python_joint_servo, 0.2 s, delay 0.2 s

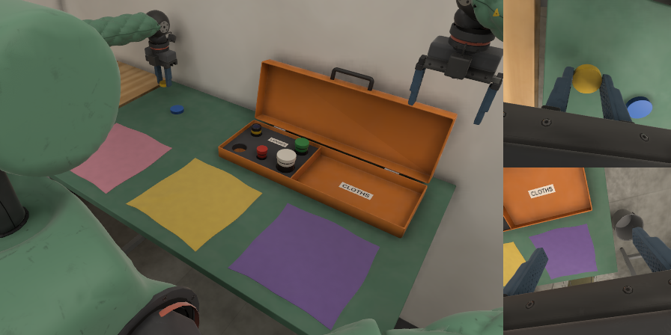R joints 116 52 -96 105 -72 99 -126, 732 -265 340, 0 0 -100, 0 -100 0, 110. L joints 93 59 -99 66 94 -84 6, 885 674 54, 0 0 -100, 0 -100 0, 35. Torso joints 541. Camera -16 -333 714, 64 44 -63, 57 -82 1
right.servo_j([2.016, 0.899, -1.682, 1.830, -1.248, 1.725, -2.201])
right.gripper.move(0.110)
left.servo_j([1.618, 1.038, -1.731, 1.151, 1.639, -1.462, 0.108])
left.gripper.move(0.035)
torso.move(0.541)

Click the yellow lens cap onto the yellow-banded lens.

right.servo_j([2.013, 0.899, -1.684, 1.830, -1.250, 1.723, -2.201])
left.servo_j([1.664, 1.040, -1.713, 1.266, 1.632, -1.520, 0.220])
left.gripper.move(0.025)
torso.move(0.543)
